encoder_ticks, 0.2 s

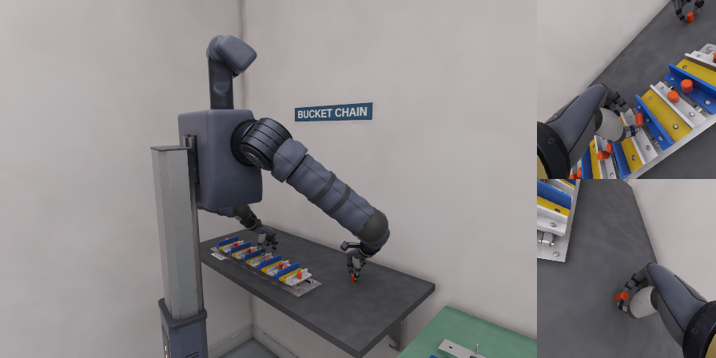R joints 45 28 -77 66 90 -36 -53, 528 -90 25, 1 3 -100, 33 94 3, 5, tips 17 33 124, 17 60 126, 7 45 63, -10 43 56, -22 42 51. L joints -15 46 -43 126 -17 -63 67, 311 196 75, 3 0 -100, -100 -2 -3, 19, tips 15 -23 125, 15 -71 126, 6 -43 74, -10 -40 66, -21 -39 60. Torso joints 914. Base. Camera -323 -890 617, 50 85 -18, 86 -51 -2
2557,2371,1172,2796,3070,1638,1448,5,17,33,124,17,60,126,7,45,63,-10,43,56,-22,42,51,1873,2573,1555,3485,1859,1331,2815,19,15,-23,125,15,-71,126,6,-43,74,-10,-40,66,-21,-39,60,914,0,0,2048

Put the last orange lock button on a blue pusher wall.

2557,2371,1172,2796,3069,1638,1448,0,18,47,119,19,45,120,7,45,63,-11,43,56,-22,42,51,1883,2586,1541,3486,1874,1360,2785,19,15,-24,125,15,-71,125,6,-43,74,-10,-40,66,-21,-39,60,914,0,0,2048
